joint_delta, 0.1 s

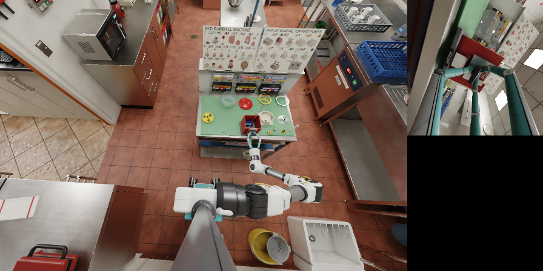R joints 22 69 -85 92 -81 -63 156, 533 -384 975, 100 2 -3, 3 -3 100, 13, tips 0 -11 199, 10 6 198, -13 8 199. Torso joints 523. Base. Camera 31 -9 2025, 40 3 -92, 6 -100 -1

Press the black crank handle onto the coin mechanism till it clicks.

R501499501499500501500487t499512496i488494495m517490493 B500500500
